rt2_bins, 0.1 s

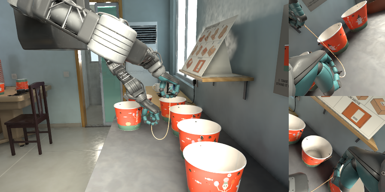R 473 41 239, 1 1 -100, 93 36 1, 0, tips 19 38 105, 19 54 107, 7 45 63, -10 43 56. L 381 81 90, 1 0 -100, -94 34 0, 0, tips 18 -38 105, 19 -55 107, 6 -45 62, -10 -43 56. Base. Camera 439 -857 453, -9 97 -21, 100 9 -2

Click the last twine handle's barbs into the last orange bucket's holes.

0 130 105 124 127 128 114 254 128 128 128 128 128 128 128 128 128 128 128 128 141 137 145 128 128 141 255 128 128 128 128 128 128 128 128 128 128 128 128 128 128 128
